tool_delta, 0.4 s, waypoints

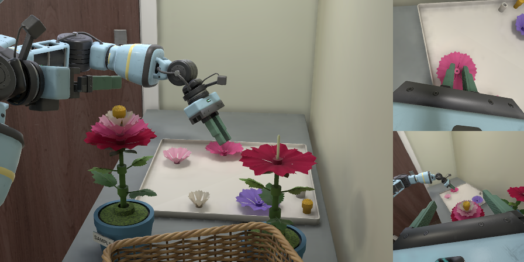R -183 268 954, 56 21 80, 83 -10 -55, 110. L 72 569 1458, 53 79 -32, -52 0 -86, 18. Camera 619, 0 35 94, 100 0 0

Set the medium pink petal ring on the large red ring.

R500500500 L488500521500500500500
